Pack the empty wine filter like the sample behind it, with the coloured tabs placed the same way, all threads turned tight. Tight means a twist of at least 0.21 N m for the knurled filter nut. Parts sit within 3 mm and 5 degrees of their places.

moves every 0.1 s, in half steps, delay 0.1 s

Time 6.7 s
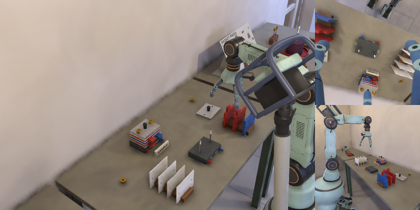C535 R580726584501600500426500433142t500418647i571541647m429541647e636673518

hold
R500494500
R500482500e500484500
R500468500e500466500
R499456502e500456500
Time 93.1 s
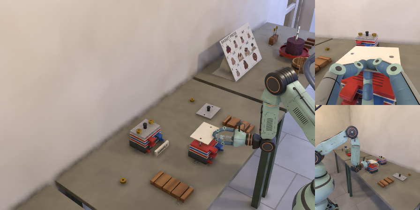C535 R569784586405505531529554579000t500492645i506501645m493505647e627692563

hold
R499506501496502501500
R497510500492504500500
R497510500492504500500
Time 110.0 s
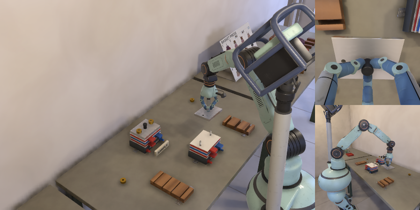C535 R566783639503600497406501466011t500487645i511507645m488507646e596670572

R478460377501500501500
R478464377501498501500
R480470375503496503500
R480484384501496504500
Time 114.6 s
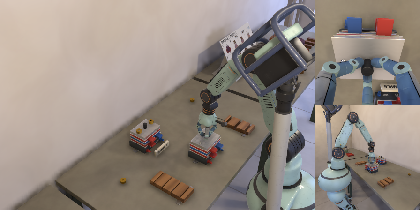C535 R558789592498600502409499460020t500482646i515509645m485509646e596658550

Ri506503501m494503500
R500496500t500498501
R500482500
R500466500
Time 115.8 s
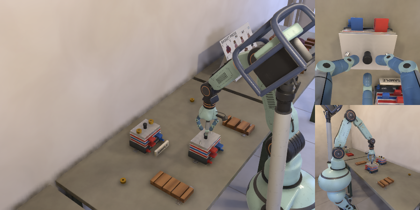C535 R558780591498600502409499459037t500473647i522513646m477513646e600655545

R434496469497462497500m493504500
R410504459494450497500
R393510453493444496500
R386516448493442496500
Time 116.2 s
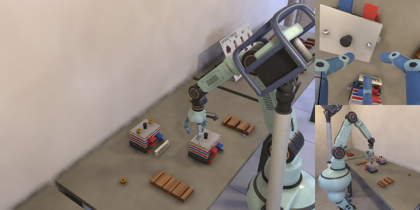C535 R539780583501600498430499429056t500464647i531518646m469518646e591658546

R384522445493442496500
R385524444494446497500
R386526445496448499500
R386528445496450499500
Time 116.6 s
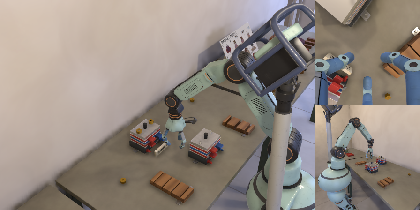C535 R517784572505600496460498408056t500464647i531518646m469518646e578665546

R386530445497452500500
R388530447499454501500
R386532445499456504500
R388532447500456506500
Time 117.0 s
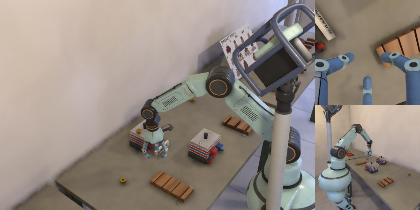C535 R489792559508600497500497400056t500464647i531518646m469518646e556683542

R388534447500456506500
R389536448500458508500
R399534453501462510500
R409530457501466510500
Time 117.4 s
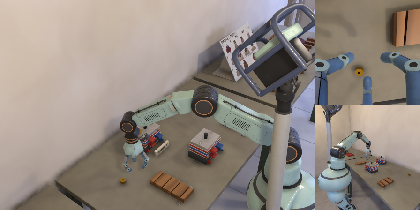C535 R468798549505600498528497404056t500464647i531518646m469518646e545698537

R433524470501476510500
R458518482501484507500
R479508493501492504500
hold
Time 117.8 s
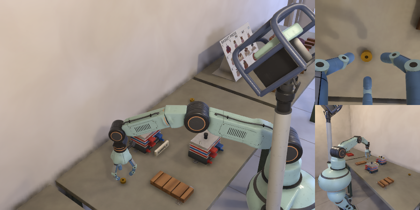C535 R455803542501600500544500410056t500464647i531518646m469518646e538714533

R499500501
hold
R499504501t500506500i496498500m504498500
R500520500
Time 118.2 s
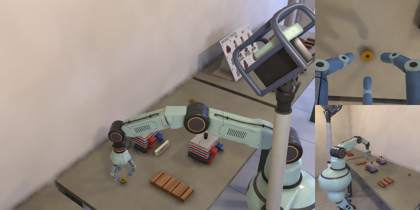C535 R455803543500600500544500410054t500465647i530517646m470518646e537715533

R501538501t500506500m504498500
R501542501t500506500i496498500m504498500
R500536500t500505500m504498500
R500526500t500506500i497498500m504498500
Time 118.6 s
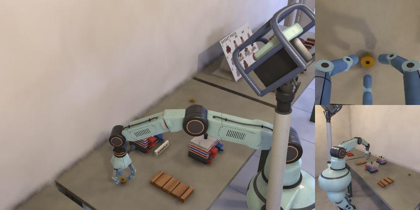C535 R455812543500600500544500410041t500474647i526515646m475515646e536719533

R500516500t500505500i497498500m504498500
Rt500505500i497498500m504497500
R500502500t500505500i497498500m504497500
Rt500505500i497498500m504497500
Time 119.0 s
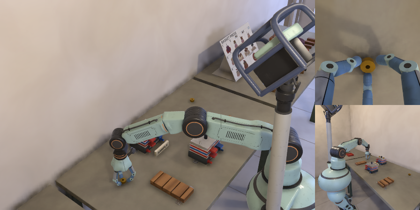C535 R455814543500600500544500410032t500479647i523513646m479512646e536720533

Rt500505500i497498500m504498500
Rt500501499i497498500m502499500
Ri496498501m499500500
Rt500503499i498499500m503498499
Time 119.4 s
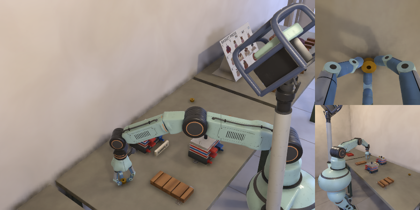C535 R455814543500600500544500410026t500482647i520511646m481511647e536720533

Rt500509497i493496497m510494496
Rt500512495i490494494m514492493
Rt500510496
R500496500m512492494
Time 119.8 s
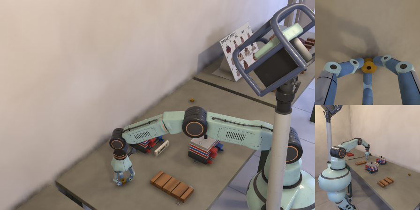C535 R455814543500600500544500410022t500484646i518510646m482511647e536720533

R501480501500498500500
R508464503
R534452515499494496500
R565446527496488493500
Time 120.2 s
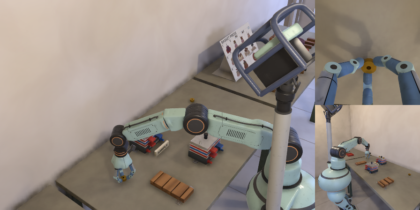C535 R457809543500600500546500411022t500484646i518510646m482511646e537717533

R588446537496486493500t500511495i489494495m514491493
R602450543497488491500t500512494i488493494m515490492
R609456545497488491500t500513494i486492493m517490491
R611458546497488494500
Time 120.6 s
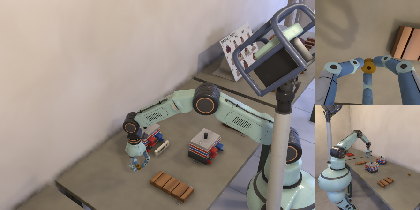C535 R476797552505600498554495416022t500485646i518510646m482511646e546696538

R609460547497490497500m517489491
R611460546497494497500
R611462546499494499500
R612464547500494500500
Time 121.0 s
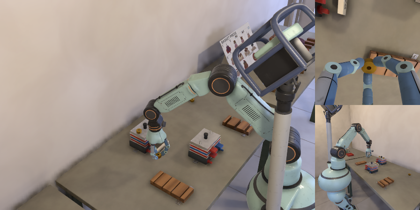C535 R503788563506600496560493420022t500485646i518510646m482511646e566673543

R614464546500496500500
R614466546501498501500
R612470547501500504500
R612472547503500506500
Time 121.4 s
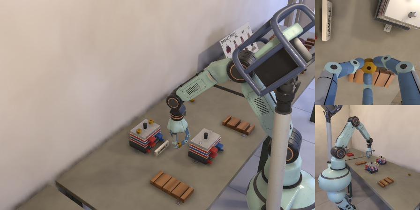C535 R528780573503600497561495421022t500485646i518510646m482511646e585661544

R605478543504502504500
R594486537506502503500
R569496528
R543502519
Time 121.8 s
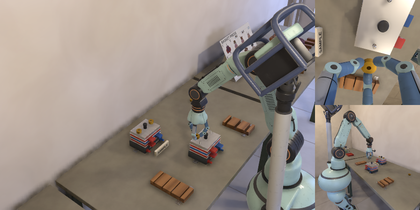C535 R546777580500600499561500420022t500485646i518510646m482511646e596655542

R520504512501500499500t500510495i488494494m514490492
Rt500508496i491495496m512491494
R500500500
Rm512492494
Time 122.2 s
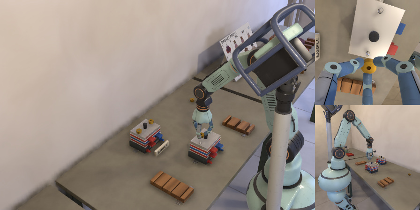C535 R550777582500600500561500421022t500484646i518510646m482510646e599654542

R500502500
R497510503
R497518506
R499522504
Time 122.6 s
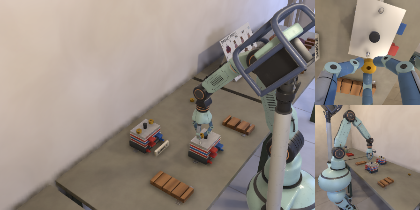C535 R550779582500600500561500421022t500484646i518510646m482510646e598654542

R499522501
R499518501
R500514500
R500514500
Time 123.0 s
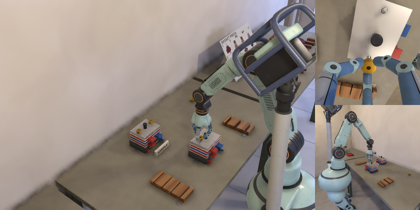C535 R550783583500600500561500421022t500484646i518510646m482510646e595656545

R500516500
R500518500
R500516500
hold
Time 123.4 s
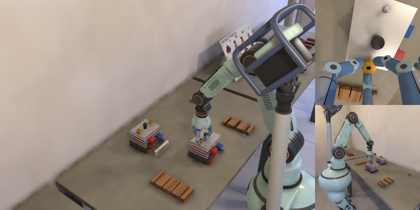C535 R550787583500600500561500421022t500484646i518510646m482510646e593657546

R500502500t499509496i490494495m513492494
Rt499511495i489493494m515491492
Rt499512495i487493493m516490492
R500502500500508500500t499512494i486492493m517489491
R501502499500546500500t499512494
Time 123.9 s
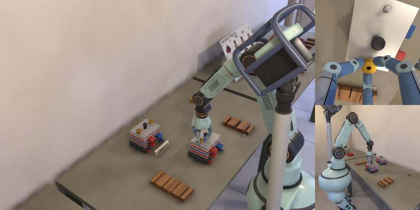C535 R550787583500600500560500420022t500484646i518510645m482511646e593658547

R503500500500586500500t499512494m516489491
R503498500500608500500
R504496499500610500500
R504496499499610501500
